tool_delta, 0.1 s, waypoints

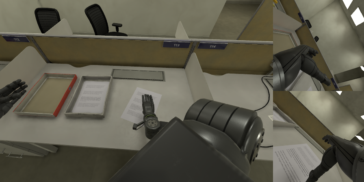R 47 610 364, -3 87 50, -5 -50 87, 81, tips 13 -31 89, 18 110 90, 3 110 91, -11 111 88, -26 106 69. L -406 307 261, 76 -16 63, 59 -22 -77, 81, tips 13 10 103, 18 -89 104, 3 -89 105, -11 -90 102, -24 -88 86. Camera 1479, 0 78 63, 100 0 0

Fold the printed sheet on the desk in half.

R500501502499500501500t500500501i500499501m500499501r500499501l501499502 L500500500500500500500
